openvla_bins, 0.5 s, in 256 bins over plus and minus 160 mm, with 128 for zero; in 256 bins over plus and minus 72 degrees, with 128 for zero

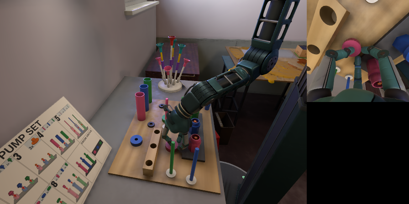R 94 165 662, 2 83 56, 100 0 -3, 21, tips 0 -19 153, 17 10 153, -16 9 153. Base. Camera 549, -2 -83 -56

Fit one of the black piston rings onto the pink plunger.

125 150 96 128 128 128 37 128 128 128 128 128 128 128 128 128 128 128 128
